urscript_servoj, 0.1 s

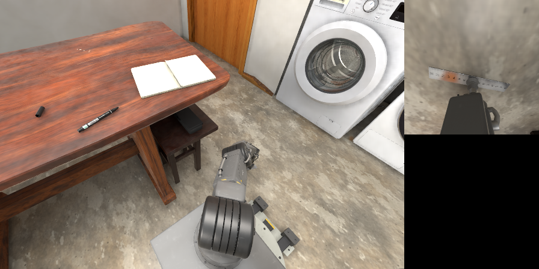R joints 47 111 -33 37 52 41 94, 324 -466 4, 0 0 -100, -14 99 0, 40. Torso joints 11. Base. Head -35 50. Camera 3 108 1062, 53 -37 -77, -57 -82 0
servoj([0.8283, 1.9386, -0.5830, 0.6524, 0.9021, 0.7110, 1.6402])
rq_move(0)
set_torso([0.011])
set_base([0.000, 0.000, 0.0000])
set_head([-0.6108, 0.8729])

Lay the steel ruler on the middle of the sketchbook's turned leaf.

servoj([0.8361, 1.9575, -0.5888, 0.6221, 0.8985, 0.7147, 1.6523])
rq_move(255)
